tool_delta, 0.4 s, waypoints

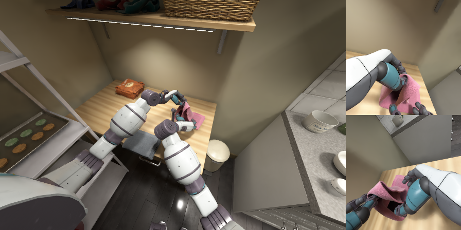R 84 597 506, 4 47 88, 91 35 -23, 87, tips 21 4 153, 30 112 155, 6 112 154. L 78 537 585, 76 63 -13, -17 0 -98, 0, tips 23 -50 151, 30 -71 154, 6 -70 153. Base. Head 12 48. Camera 1506, 0 74 67, 100 0 0

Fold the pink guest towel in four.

R508503525500500500499t500501500i500499500m500500500 L500500500500500500500t502481492i499518493m500505498 B500500500
